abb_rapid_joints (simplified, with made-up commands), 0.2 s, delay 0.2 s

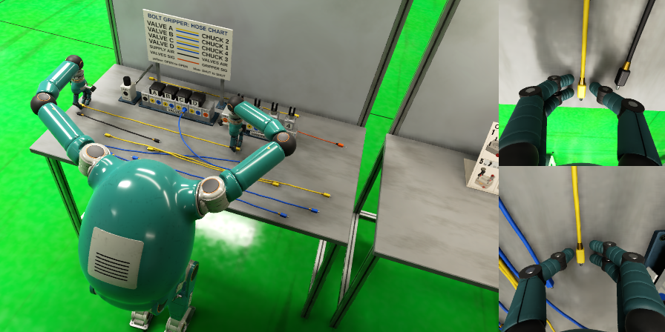R joints 128 68 -85 101 103 -90 61, 526 -186 18, -1 -6 -100, 100 -1 -1, 22, tips 0 -20 145, 12 19 146, -12 19 146. L joints 117 96 -89 65 101 -88 -6, 533 591 18, 1 7 -100, -100 1 -1, 22, tips 0 20 145, 12 -19 146, -12 -19 146. Torso joints 320. Base. Camera -753 -521 1293, 67 14 -73, 28 -95 8
T_ROB_R: MoveAbsJ [127.5,68.4,-85.1,101.5,102.6,-90.0,61.0], v10, fine, tool0;
T_ROB_R: g_MoveTo 22.5;
T_ROB_R: Set_thumb [0.0,-20.3,145.2];
T_ROB_R: Set_index [11.5,19.2,146.4];
T_ROB_R: Set_middle [-11.5,19.3,146.4];
T_ROB_L: MoveAbsJ [117.0,96.2,-89.2,65.2,101.3,-87.9,-5.9], v10, fine, tool0;
T_ROB_L: g_MoveTo 22.1;
T_ROB_L: Set_thumb [0.0,19.9,145.3];
T_ROB_L: Set_index [11.5,-19.4,146.4];
T_ROB_L: Set_middle [-11.5,-19.2,146.2];
Set_torso [320.1];
Set_base [0.0,0.0,0.0];

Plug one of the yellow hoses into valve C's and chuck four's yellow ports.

T_ROB_R: MoveAbsJ [127.4,68.5,-85.1,101.6,102.5,-89.8,61.0], v10, fine, tool0;
T_ROB_R: g_MoveTo 15.0;
T_ROB_R: Set_thumb [0.0,-16.3,145.2];
T_ROB_R: Set_index [11.5,15.0,146.2];
T_ROB_R: Set_middle [-11.5,15.3,146.4];
T_ROB_L: MoveAbsJ [116.8,96.2,-89.1,65.2,101.4,-87.7,-5.9], v10, fine, tool0;
T_ROB_L: g_MoveTo 13.8;
T_ROB_L: Set_thumb [0.0,14.9,145.3];
T_ROB_L: Set_index [11.5,-15.3,146.2];
T_ROB_L: Set_middle [-11.5,-15.2,146.2];
Set_base [0.1,0.0,0.0];
